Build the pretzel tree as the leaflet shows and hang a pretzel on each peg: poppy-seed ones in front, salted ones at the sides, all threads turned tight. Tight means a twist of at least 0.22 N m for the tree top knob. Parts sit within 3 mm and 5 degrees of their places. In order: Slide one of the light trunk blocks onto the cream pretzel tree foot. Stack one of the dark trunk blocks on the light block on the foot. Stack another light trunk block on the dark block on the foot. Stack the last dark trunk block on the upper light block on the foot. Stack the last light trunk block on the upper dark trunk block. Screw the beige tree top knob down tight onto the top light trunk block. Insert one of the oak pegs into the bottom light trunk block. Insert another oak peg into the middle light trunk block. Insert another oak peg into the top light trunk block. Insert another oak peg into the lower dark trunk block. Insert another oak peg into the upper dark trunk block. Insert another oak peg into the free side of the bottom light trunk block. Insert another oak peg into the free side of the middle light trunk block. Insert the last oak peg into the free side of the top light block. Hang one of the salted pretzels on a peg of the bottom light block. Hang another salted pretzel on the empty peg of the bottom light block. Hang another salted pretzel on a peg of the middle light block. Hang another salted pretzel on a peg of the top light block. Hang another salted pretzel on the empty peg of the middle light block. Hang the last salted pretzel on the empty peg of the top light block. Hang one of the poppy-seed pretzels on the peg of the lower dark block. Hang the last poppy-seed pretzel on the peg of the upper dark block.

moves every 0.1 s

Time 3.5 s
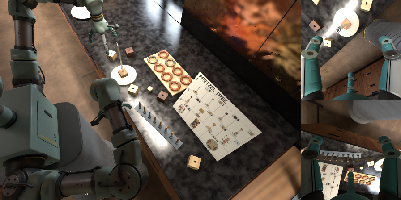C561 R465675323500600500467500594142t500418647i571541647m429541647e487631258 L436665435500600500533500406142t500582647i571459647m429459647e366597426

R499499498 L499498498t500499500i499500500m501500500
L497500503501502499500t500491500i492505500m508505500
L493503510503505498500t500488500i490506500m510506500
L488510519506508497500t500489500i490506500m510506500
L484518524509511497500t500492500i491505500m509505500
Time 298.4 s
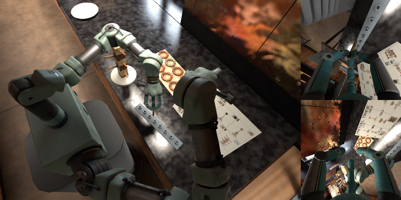C561 R548617337537564568426564479033t500475646i521512647m479513647e532614237 L504692350506589455495546589005t500509645i511494646m491495646e452642423

L448467543496484501500i489505494m511504494
L448467543495484501500t500493497
L448468544495484501500i488506494m511505494
L449469545495484501500t500493496m512505494
L450472547494482501500i489505494m511504494
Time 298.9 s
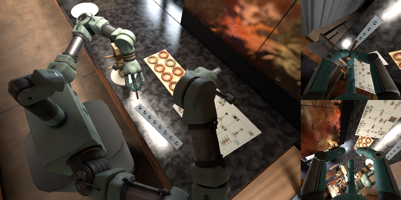C561 R548617337537564568426564479033t500475646i521512647m479513647e532614237 L481678370518585451472552581005t500509645i510494646m491495646e419639439

L451475548492481501500t500494497m510504495
L451479550491479501500t500495497i490505494m510503495
L452482552489478502500
L453486555488477502500
L454489556486477502500
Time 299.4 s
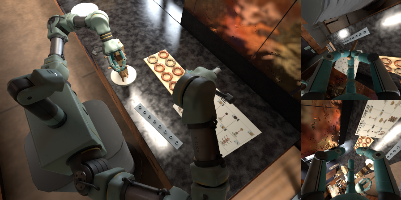C561 R548617338537564568426564479033t500475646i521512647m479513647e533614237 L460669394535577447447563557005t500509645i511494645m491494646e378645442

L455491557485477502500t500493496i487506493m512505493
L455491557483477503500m513505493
L455491557482478503500
L455491556481478504500t500492496i486506492
L456491556481479504500i486507492m514505492
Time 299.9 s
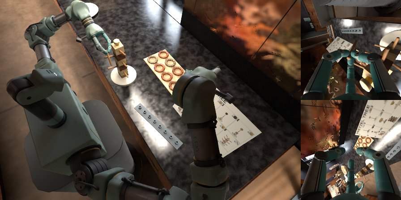C561 R548617338537564568426564479033t500475646i521512647m479513647e533614237 L439665421552563443431571515005t500509645i510494645m491495646e349653431

L456491556480480504500e476507486
L459492555479482504500e486506491
L464494554478483504500e495504497
L476498551476483504500e505500504
L488504548475484505500e514499510
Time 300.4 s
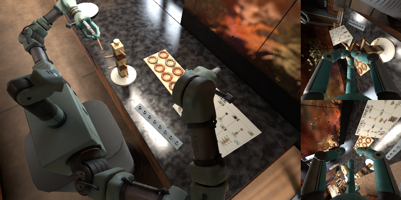C561 R548617338537564568426564479033t500475646i521512647m479513647e533615237 L423663446567545440430564469005t500509645i510494645m491495646e342655427

L504511543474486505500
L516515539474487505500t500493497i486506492m513505493
L526517532476489504500
L528517526479491504500
L525514519483493503500t500494497i487506493m512504494
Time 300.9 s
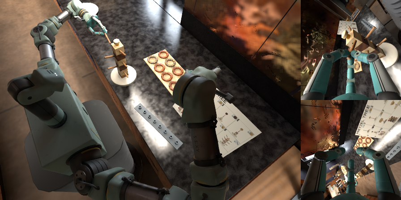C561 R548617338537564568426564479033t500475646i521512647m479513647e533615237 L431669463575526439434541437005t500509645i510494645m491494646e354655434

L520510513487495502500i488505494
L511505506493497501500t500495497i489505494m511503494
L505502501t500496498m510503495
L500499499i490504495
hold
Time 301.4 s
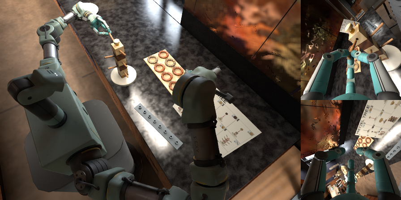C561 R548617338537564568426564479033t500475646i521512647m479513647e532615237 L435672466577522440436534431005t500509645i511493646m491494646e360656437

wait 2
Lt500496498
L500498497
L501498496
L501497495
hold
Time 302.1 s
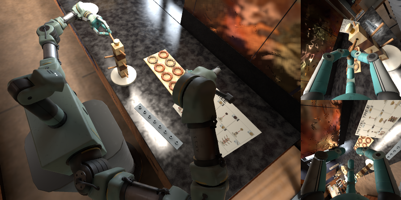C561 R548617338537564568426564479033t500475646i521512647m479513647e532615237 L436672465577522440436534431005t500509645i511493646m491494646e360656437

hold
hold
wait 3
L500499498
L500500497
L501501496500501500500
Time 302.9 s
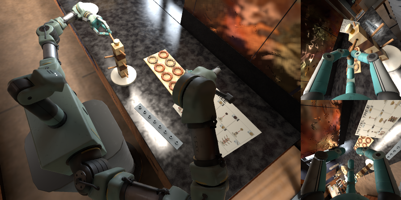C561 R548617338537564568426564479033t500475646i521512647m479513647e532615237 L436672465577522440436534431005t500509645i511493646m491494646e360656437

L501501495
L502501494500501501500
L502502493500501501500
L502502493
L502501493
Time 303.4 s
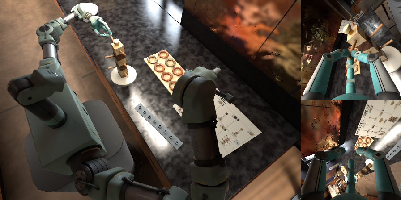C561 R548617338537564568426564479033t500475646i521512647m479513647e532615237 L437673463576522438435533432005t500509645i511493646m491494646e360656437

L502500493
L503500493
L503500493t500497498m510502495
L503501493
L502500493
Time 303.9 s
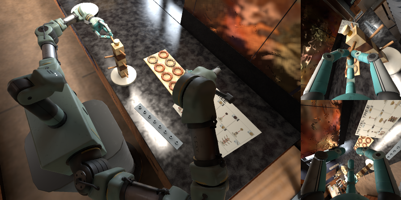C561 R548617338537564568426564479033t500475646i521512647m479513647e532615237 L438674461575522438435533432006t500509645i511493646m491494646e358657436

L502500494t500496498i487506493m511503494
L502500494t500495498i486506492m512503494
L502500494t500494498
L502500495
L501499495i487505493
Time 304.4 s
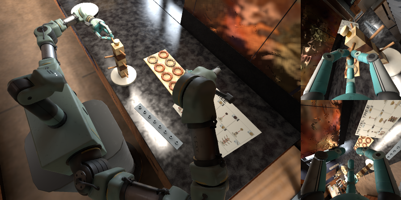C561 R548617338537564568426564479033t500475646i521512647m479513647e532615237 L440675459576522438435533432005t500509646i510494646m491494646e357657436

L501499496t500496498i488505494m511503495
Lt500498498i490504494m509502495
L501499497t500499499i491503495m508502496
Li492503496m508501497
Lt500497498i488505493m510503495
Lt500494497i486506492m513504493
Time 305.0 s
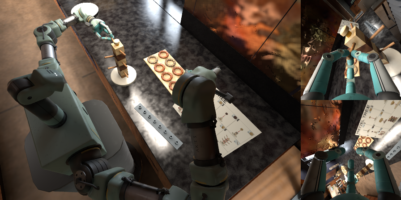C561 R548617338537564568426564479033t500475646i521512647m479513647e532615237 L440675459576522438435533432006t500509645i510493645m491494646e357657435

hold
Lt500493497i484507491m515505492
Lt500512499i508495499m492495499
Lt500510497
Lt500510497i508496499m492495499
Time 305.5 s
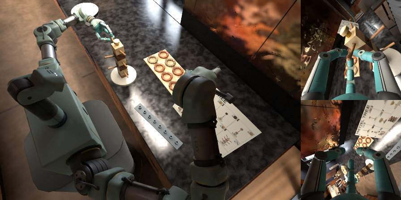C561 R548617338537564568426564479033t500475646i521512647m479513647e532615237 L440675458575522438435533432019t500517643i516490644m486491644e357657435

Lt500510501i511494500m489494500
Lt500507504i506497502m493497502
Lt500504504i503499502m496499502
Li499501502
Lm501501501
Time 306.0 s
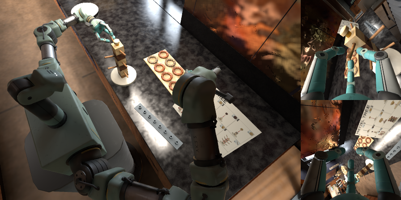C561 R548617338537564568426564479033t500475646i521512647m479513647e532615237 L440675458575522438435533432035t500525646i522487646m478487646e357657435

hold
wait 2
L497497502t500505500i504498500m496498500
L495495505t500513500i511493500m489493500
L493492509501500500500t500520500i518490500m482489500
L493489511502500499500t500524500i522487500m478487500
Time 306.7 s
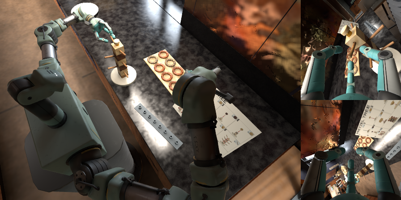C561 R548617338537564568426564479033t500475646i521512647m479513647e532615237 L439674460575522438435533432057t500537647i531482647m469482647e358657436

L495484510506499499500t500523500i522488500m479488500
L499479506511498498500
L505474500517498497500
L510471494522498497500
L516467486526498497500i501499500
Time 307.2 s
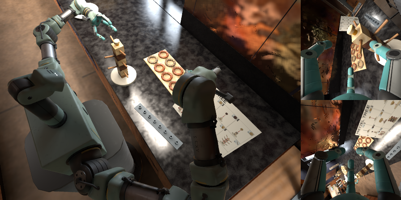C561 R548617338537564568426564479033t500475646i521512647m479513647e532615237 L439666463578531445437548439104t500560647i552470647m449470647e357654435

L521465481530499497500
L524463479532500497500
L525463478533500498500
L527465478533501500500
L529470477533502501500e515486505
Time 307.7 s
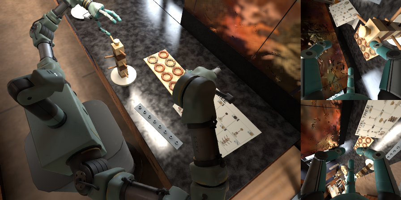C561 R548617338537564568426564479033t500475646i521512647m479513647e532615237 L450651455579552467439573469104t500560647i553470647m448470647e355651435

L534479476533504502500
L539488474532505503500
L545500472532505505500
L549508471532506506500
L554517470531507508500
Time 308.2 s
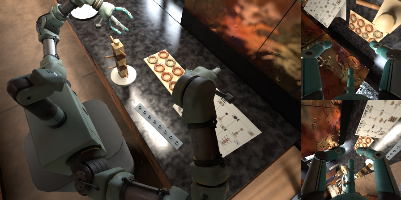C561 R548617338537564568426564479033t500475646i521512647m479513647e533614237 L469648445573568492433573513104t500560647i553470647m448470647e367644439

L557523470530507509500e554479509
L559526470530507511500e564478507
L558526470530508512500e570475502
L557526470529509513500e577475497
L555528472528509514500e579475490
